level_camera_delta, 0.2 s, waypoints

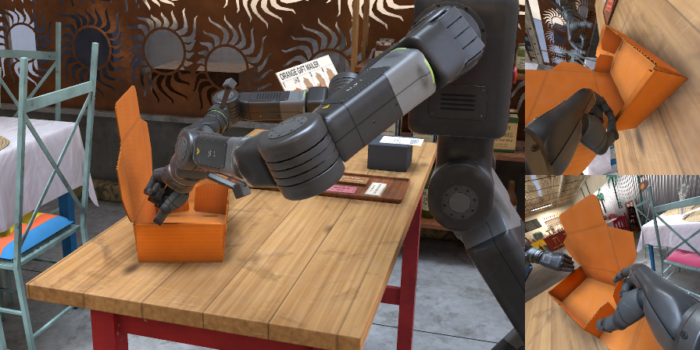R -145 452 1604, 20 54 -82, -96 -7 -28, 55, tips 15 -1 125, 15 94 126, 7 43 74, -10 41 66, -22 39 59. L -204 492 1303, -55 84 -2, 4 0 -100, 0, tips 16 -41 105, 20 -50 107, 6 -45 63, -10 -43 56, -22 -42 51. Base. Camera 574, 0 29 96, 100 0 0

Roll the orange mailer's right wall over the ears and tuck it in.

R503496516516489508501t500500500i500500500m500500500r500500500l500500500 L499507499499500500500t504483489i503515488m500500500r500500500l500500500 B500500500
